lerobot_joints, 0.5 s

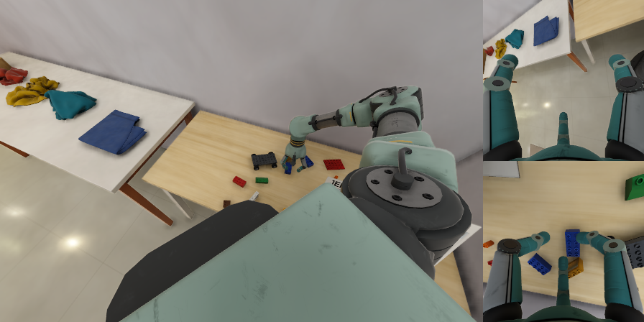R joints 66 71 -109 91 102 -69 34, 331 -493 71, -17 -2 -98, 97 15 -18, 48, tips 0 -33 146, 27 16 146, -28 16 147. L joints -30 68 74 122 -109 105 -142, 347 464 496, 66 -35 -66, -56 -82 -12, 142, tips 0 82 147, 71 -41 147, -71 -41 147. Torso joints 471. Base. Head -32 55. Camera 85 -38 756, 49 -30 -82, -53 -85 0
{"right_j1.pos": 66.5, "right_j2.pos": 70.9, "right_j3.pos": -108.8, "right_j4.pos": 91.4, "right_j5.pos": 101.6, "right_j6.pos": -69.5, "right_j7.pos": 34.3, "right_grip.pos": 34, "right_thumb_x.pos": 0.0, "right_thumb_y.pos": -33.0, "right_thumb_z.pos": 146.5, "right_index_x.pos": 27.2, "right_index_y.pos": 15.8, "right_index_z.pos": 146.3, "right_middle_x.pos": -28.2, "right_middle_y.pos": 15.7, "right_middle_z.pos": 146.7, "left_j1.pos": -30.4, "left_j2.pos": 67.6, "left_j3.pos": 74.0, "left_j4.pos": 121.5, "left_j5.pos": -109.0, "left_j6.pos": 105.4, "left_j7.pos": -142.4, "left_grip.pos": 100, "left_thumb_x.pos": 0.0, "left_thumb_y.pos": 82.0, "left_thumb_z.pos": 146.6, "left_index_x.pos": 71.1, "left_index_y.pos": -41.1, "left_index_z.pos": 146.5, "left_middle_x.pos": -71.1, "left_middle_y.pos": -41.1, "left_middle_z.pos": 146.5, "t1.pos": 471.3, "forward.pos": 0.0, "left.pos": 0.0, "turn_left.pos": 0.0, "pan.pos": -32.0, "tilt.pos": 54.9}

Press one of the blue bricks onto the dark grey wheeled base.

{"right_j1.pos": 66.7, "right_j2.pos": 69.2, "right_j3.pos": -108.3, "right_j4.pos": 87.2, "right_j5.pos": 108.8, "right_j6.pos": -69.7, "right_j7.pos": 52.0, "right_grip.pos": 37, "right_thumb_x.pos": 0.0, "right_thumb_y.pos": -34.2, "right_thumb_z.pos": 146.8, "right_index_x.pos": 29.0, "right_index_y.pos": 16.8, "right_index_z.pos": 146.8, "right_middle_x.pos": -29.1, "right_middle_y.pos": 17.1, "right_middle_z.pos": 146.2, "left_j1.pos": -30.4, "left_j2.pos": 67.6, "left_j3.pos": 74.0, "left_j4.pos": 121.5, "left_j5.pos": -109.0, "left_j6.pos": 105.4, "left_j7.pos": -142.4, "left_grip.pos": 100, "left_thumb_x.pos": 0.0, "left_thumb_y.pos": 82.0, "left_thumb_z.pos": 146.6, "left_index_x.pos": 71.1, "left_index_y.pos": -41.1, "left_index_z.pos": 146.5, "left_middle_x.pos": -71.1, "left_middle_y.pos": -41.1, "left_middle_z.pos": 146.5, "t1.pos": 471.3, "forward.pos": 0.2, "left.pos": 0.1, "turn_left.pos": 0.0, "pan.pos": -32.0, "tilt.pos": 54.9}
